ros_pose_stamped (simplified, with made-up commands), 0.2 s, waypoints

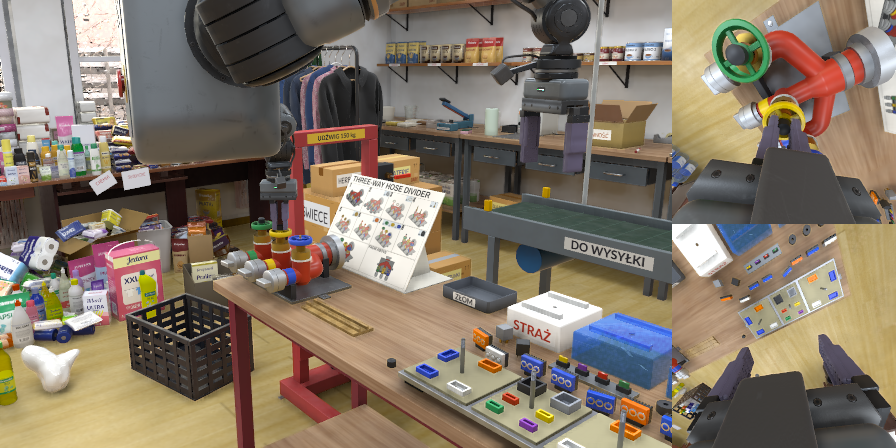R 529 -78 452, 0 0 -100, 0 -100 0, 94. L 289 715 178, -1 -1 -100, 93 -36 0, 18. Base. Camera -109 -877 606, 32 91 -25, 94 -34 -2
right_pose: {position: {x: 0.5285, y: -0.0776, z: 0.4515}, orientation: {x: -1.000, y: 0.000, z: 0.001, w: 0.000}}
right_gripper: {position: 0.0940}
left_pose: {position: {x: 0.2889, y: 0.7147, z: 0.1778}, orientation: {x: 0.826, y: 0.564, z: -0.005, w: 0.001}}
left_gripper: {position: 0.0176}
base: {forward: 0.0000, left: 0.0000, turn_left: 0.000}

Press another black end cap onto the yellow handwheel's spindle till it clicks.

right_pose: {position: {x: 0.5291, y: -0.0776, z: 0.4529}, orientation: {x: -1.000, y: 0.000, z: 0.000, w: 0.000}}
left_pose: {position: {x: 0.2895, y: 0.7153, z: 0.1778}, orientation: {x: 0.826, y: 0.563, z: -0.001, w: 0.000}}
left_gripper: {position: 0.0286}
